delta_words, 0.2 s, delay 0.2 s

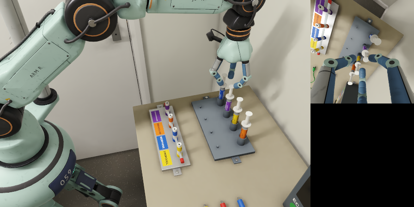R 186 474 561, 0 100 -1, 99 0 14, 36, tips 0 -26 146, 23 13 146, -22 13 146. Base. Camera 650, -6 70 71, 100 9 0

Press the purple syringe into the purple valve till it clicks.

R right 10 down 2 away 1 ccw 1 tipright 1 open 1t500499500i500500500m500500500
